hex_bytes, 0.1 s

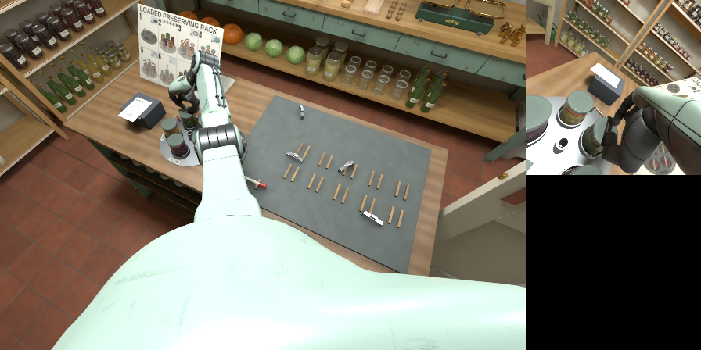R -296 706 703, -3 100 1, -88 -3 48, 8, tips 23 37 129, 24 73 131, 8 54 75, -14 52 67. Head -17 60. Camera 796, 0 87 50, 100 0 0

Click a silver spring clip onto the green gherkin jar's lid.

7FF8027E6800800800FFF800800800800800800800800800800800800800800
